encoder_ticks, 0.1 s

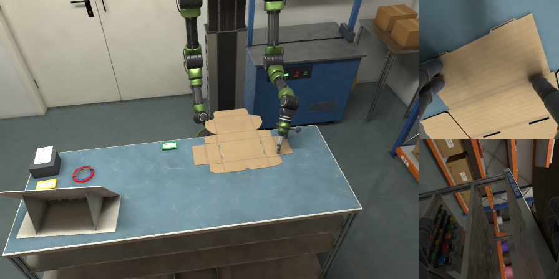R joints -1 -9 51 68 -54 -116, 321 -3 704, 32 95 -1, 13 -4 99, 126, tips 0 -75 146, 12 74 146, -12 74 146. L joints -2 12 79 21 -57 145, 597 173 818, -1 0 -100, 86 -51 -1, 101, tips 0 59 145, 12 -59 146, -12 -59 146. Torso joints 690. Base. Camera 1786 -351 2055, -72 9 -69, 14 99 -3
2035,1947,2624,2825,1438,727,126,0,-75,146,12,74,146,-12,74,146,2030,2182,2952,2291,1397,3698,101,0,59,145,12,-59,146,-12,-59,146,690,0,0,2048

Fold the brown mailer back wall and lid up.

2031,1900,2753,2767,1391,837,126,0,-75,146,12,74,146,-12,74,146,2032,2177,2947,2302,1411,3688,98,0,60,145,12,-55,147,-12,-55,147,689,0,0,2048
